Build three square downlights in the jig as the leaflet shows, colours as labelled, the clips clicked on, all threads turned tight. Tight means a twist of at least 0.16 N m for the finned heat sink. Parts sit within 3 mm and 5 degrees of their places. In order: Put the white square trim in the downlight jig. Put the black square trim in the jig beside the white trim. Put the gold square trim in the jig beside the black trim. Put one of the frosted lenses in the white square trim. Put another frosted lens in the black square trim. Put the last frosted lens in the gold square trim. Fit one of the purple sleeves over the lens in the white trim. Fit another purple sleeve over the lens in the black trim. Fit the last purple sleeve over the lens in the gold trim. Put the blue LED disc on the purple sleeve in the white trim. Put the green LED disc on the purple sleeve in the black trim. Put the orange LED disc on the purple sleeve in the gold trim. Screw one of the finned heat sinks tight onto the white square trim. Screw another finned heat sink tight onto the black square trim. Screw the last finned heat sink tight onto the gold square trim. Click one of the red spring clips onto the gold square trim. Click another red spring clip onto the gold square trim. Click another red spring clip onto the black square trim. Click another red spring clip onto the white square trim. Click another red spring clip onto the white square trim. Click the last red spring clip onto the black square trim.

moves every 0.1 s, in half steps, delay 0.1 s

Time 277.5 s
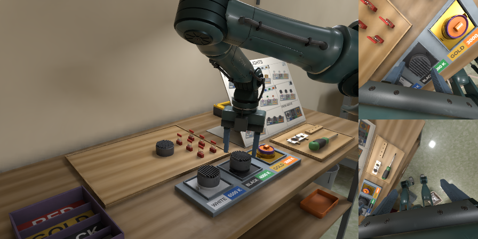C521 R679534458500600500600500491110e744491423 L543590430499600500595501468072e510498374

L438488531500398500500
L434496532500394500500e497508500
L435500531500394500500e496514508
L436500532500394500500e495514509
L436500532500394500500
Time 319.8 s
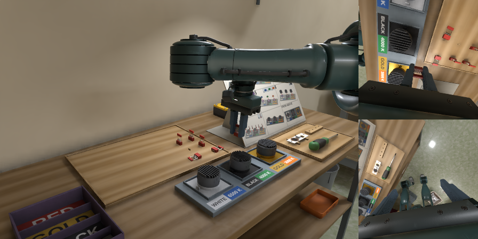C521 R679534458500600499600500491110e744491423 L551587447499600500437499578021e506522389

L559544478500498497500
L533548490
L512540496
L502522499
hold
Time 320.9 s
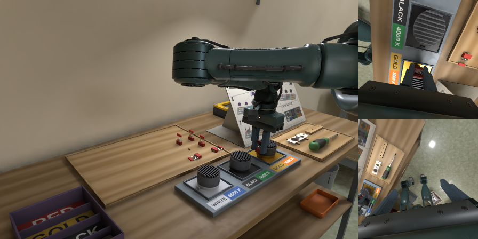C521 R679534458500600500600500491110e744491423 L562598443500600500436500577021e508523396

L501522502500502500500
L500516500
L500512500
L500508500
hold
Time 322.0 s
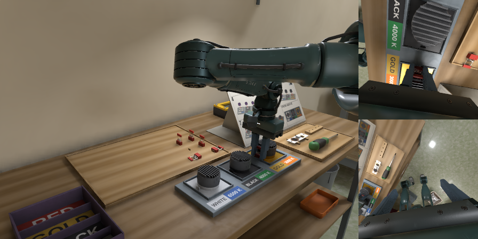C521 R679534458499600500600500491110e744491423 L562603443499600501437499578021e508524398

L499510498
L499502498
L500494500
hold
hold
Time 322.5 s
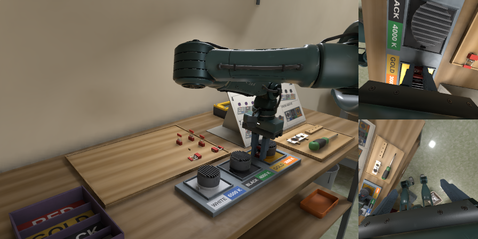C521 R679534458500600499600500491110e744491423 L562603443500600500437500578021e508524398

hold
L500500500
L500502500500500500510
L500502500500500500507
hold
hold
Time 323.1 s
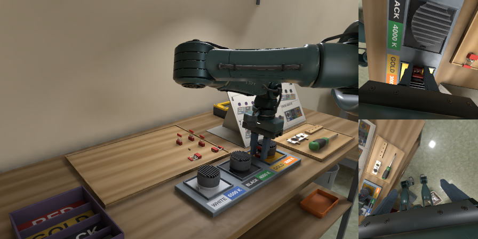C521 R678534458500600500600500491110e744491423 L562603443499600500437500578028e508524398

hold
hold
L500482500
L498462501
L491440505
L477432510500500500506
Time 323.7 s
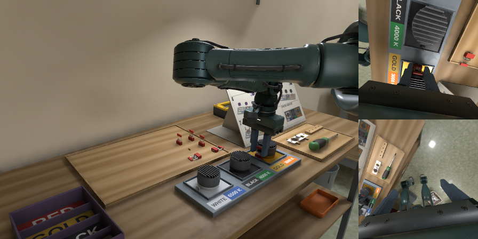C521 R678534458500600499600500491110e744491423 L562599443500600500437500578028e508524396

L450448524
L425474537
L412492544
L411498545
L411502542
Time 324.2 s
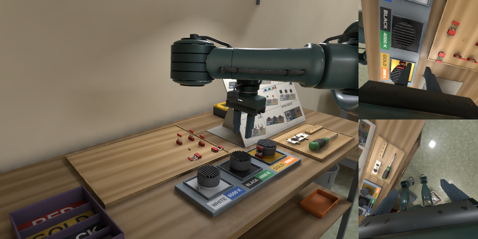C521 R678534458500600499600500491110e744491423 L545587452500600499437501578034e506521388

L411502542
L412500544501502502500
L411500545
L411502545
L414506543
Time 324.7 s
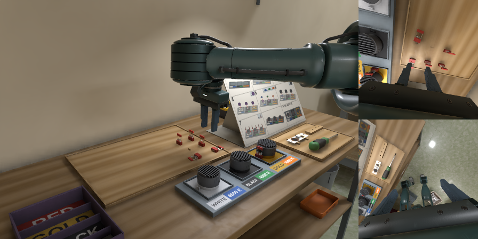C521 R679534458500600500600500491110e744491423 L521588464500600500438501578034e507522392

L419514539
L430524535
L455530523
L477530510
L492520503
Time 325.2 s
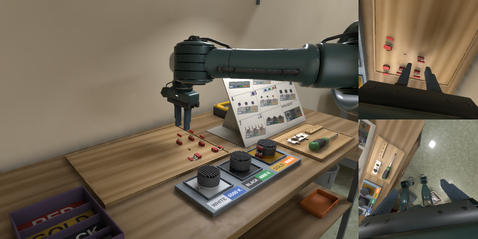C521 R678534458500600500600500491110e744491423 L503593472501600500438501578034e508524399

hold
hold
hold
L500508500498502501500
L500520500
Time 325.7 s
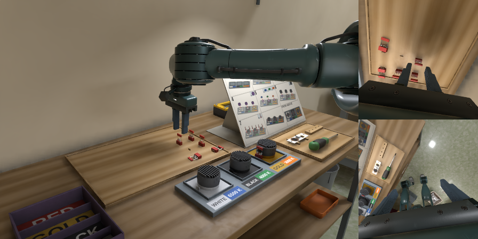C521 R679534458500600500600500491110e744491423 L503595472500600500438500579034e508524400

L502534499
L500540500502500499495
L500538500
L500532500
L500518500
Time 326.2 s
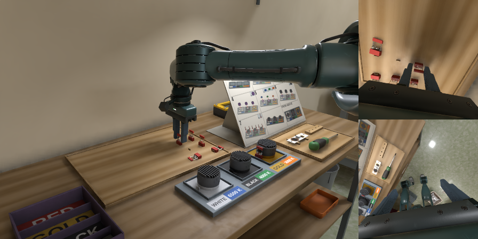C521 R678534458500600499600500491110e744491423 L503605472500600500439500579029e509526402

L500506500
hold
L502500499500500500471
L500500500
hold
hold
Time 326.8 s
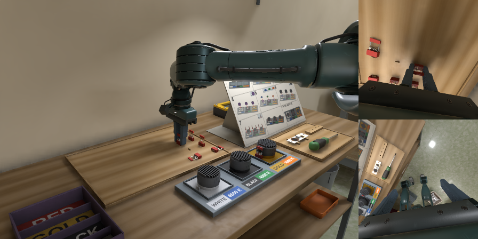C521 R679534458500600499600500491110e744491423 L503605472500600500439500579022e509526402

hold
hold
L500480500
L502454499
L504428499
L513412497
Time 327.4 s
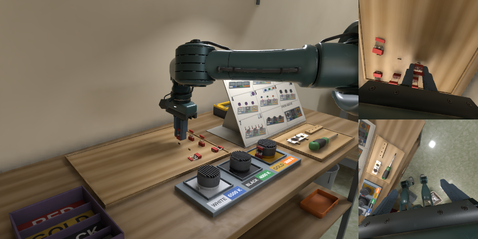C521 R678534458500600499600500491110e744491423 L503596472500600500439500579021e508524399

L533408494
L554414488
L570422485
L579428484500498500500
L582432484
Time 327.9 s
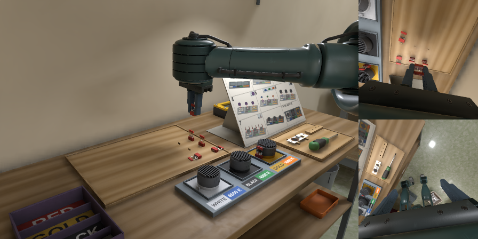C521 R679534458500600499600500491110e744491423 L516576470500600500439500579021e507522395

L583434483
L592448481
L598466479
L602482478499498498500
L605496478
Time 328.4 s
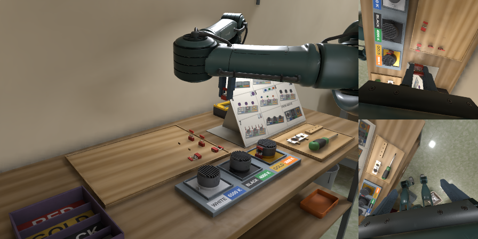C521 R679534458500600499600500491110e744491423 L543561464499600500438499578021e508521399

L602514478e511500540
Re499496498 L596534480e513500538
L585556481
L573574483499498498500
L564584485
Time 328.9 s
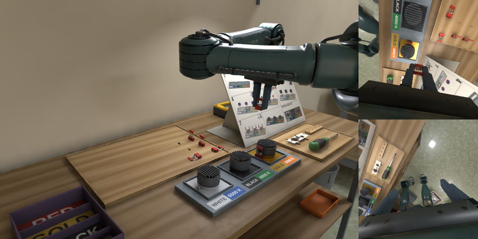C521 R679534458500600499600500491110e744491423 L566570459499600500437499578021e511521407

L558588487
L544588491
L528584493
L513566497
L504546499502498499500
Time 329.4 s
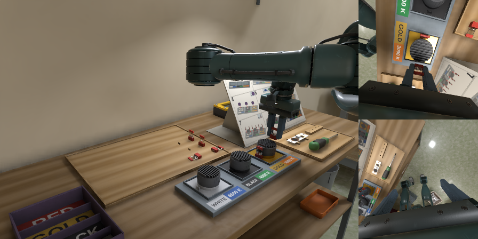C521 R678534458500600500600500491110e744491423 L578595456499600499437500577021e516530417

L500522500
hold
hold
L500500500
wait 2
L499508498
L499518498498500501500
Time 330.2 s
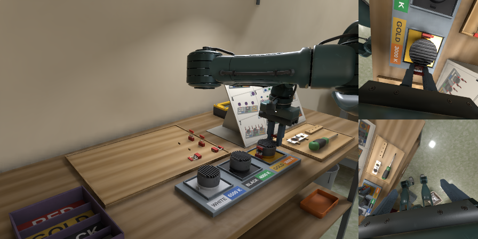C521 R678534458500600499600500491110e744491423 L578598456500600500436500577021e516531417

L500520500
L500516500
L500510500
L500508500
hold
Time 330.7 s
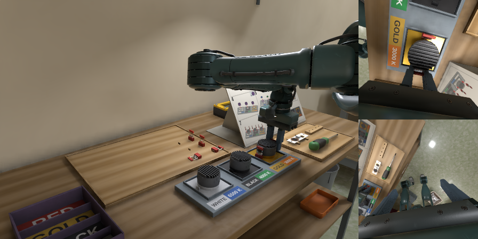C521 R678534458500600500600500491110e744491423 L578602456499600499436500577021e516532417

hold
L500510500
L500520500
L500528500
L497532500
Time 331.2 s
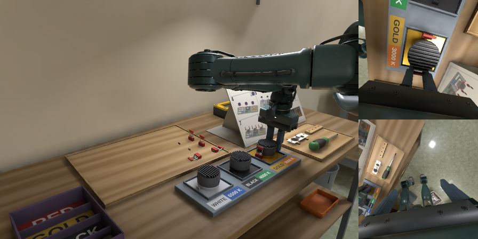C521 R679534458500600500600500491110e744491423 L578603456499600500436499577021e516532418

L500522500
L499510498e500496500
L500502500
L500494500
hold
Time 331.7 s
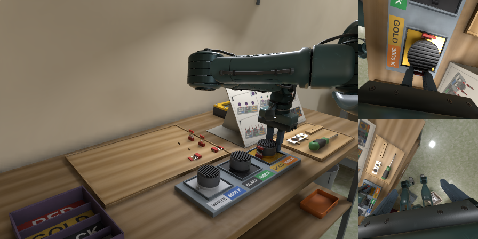C521 R679534458500600499600500491110e744491423 L578603456499600499436500577021e516531418

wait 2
L500498500
hold
L500500500
L500504500500500500510
L500504500500500500507
hold
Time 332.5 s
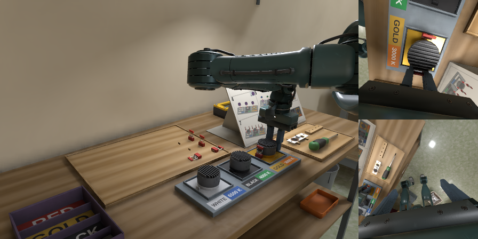C521 R678534458500600500600500491110e744490423 L578603456499600500436500577029e516531417

hold
hold
hold
L500480500
L497458500
L485436497
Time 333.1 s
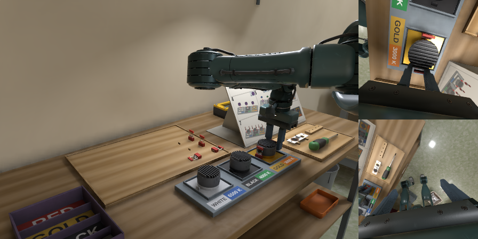C521 R678534458500600499600500491110e744491423 L578598456499600500436500577028e516530417

L468430495502502499507
L439448494507504487500
L416476490516504475500
L403492487519506469500
L402496489519506469500
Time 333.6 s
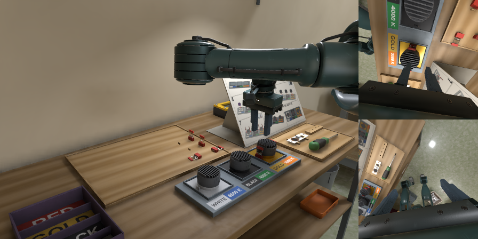C521 R678534458500600499600500491110e744491423 L560587454515598509439502579035e507521390

L400498490519506469500e496476376
L400498490521506468500
L400496490524506469500
L399496488523506471500
L400502487522506470500
